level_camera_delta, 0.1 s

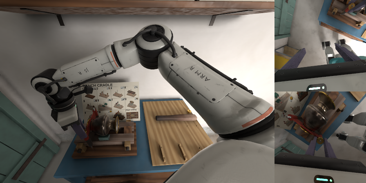R -245 387 230, 0 100 0, 54 0 -84, 30. L -318 251 -21, 0 100 0, 84 0 55, 128. Base. Head -33 35. Camera 599, 0 58 82, 100 0 0

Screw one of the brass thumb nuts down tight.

R500500501500505500472 L500500500 B500500500
